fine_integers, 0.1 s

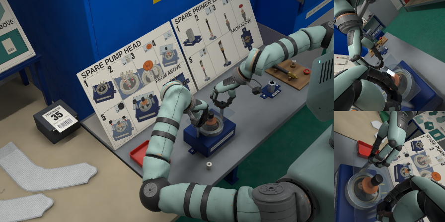R 476 -67 132, 0 -1 -100, 76 65 -1, 18, tips 14 25 104, 16 56 105, 3 55 105. L 477 54 131, 0 1 -100, -3 100 1, 17, tips 11 -25 104, 22 -52 105, 7 -57 105. Base. Camera -151 780 1160, 51 -48 -71, -70 -71 -3
47608,-6742,13163,13062,28542,-185,1783,1418,2526,10373,1631,5606,10516,325,5532,10523,47680,5356,13126,-539,31402,120,1654,1081,-2518,10362,2176,-5200,10479,730,-5663,10488,0,0,0

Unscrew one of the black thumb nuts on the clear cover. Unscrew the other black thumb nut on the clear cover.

47653,-6892,13126,6181,30823,-81,224,1800,6294,8269,1731,3306,9616,368,3287,9429,47866,5361,13188,-7852,30400,3,208,1781,-5518,8962,1776,-3800,9879,430,-4063,9788,1,-4,-2
